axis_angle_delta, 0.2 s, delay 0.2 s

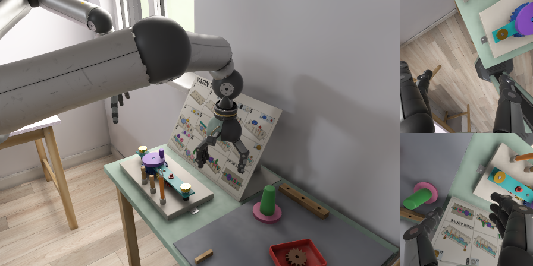R 631 -179 941, -2 3 -100, -60 80 3, 92, tips 0 -55 145, 23 54 147, 0 54 147, -23 54 147. L 477 259 974, 0 0 -100, -43 -90 0, 126, tips 0 76 145, 23 -103 129, 0 -74 147, -23 -102 129. Base. Camera 215 -770 1422, 45 76 -47, 86 -51 -1

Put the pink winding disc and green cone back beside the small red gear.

right position: 4.5 -6.1 0.0; rotation: -0.02 -0.01 -1.00 16.6; gripper: 9.3; thumb: 0.0 0.0 0.0; index: 0.0 0.0 0.0; middle: 0.0 0.1 0.0; ring: 0.0 0.0 0.0
left position: 0.0 0.0 0.0; thumb: 0.0 0.0 0.0; index: 0.0 0.0 0.0; middle: 0.0 0.0 0.0; ring: 0.0 0.0 0.0
base: 0.0 0.0 0.0
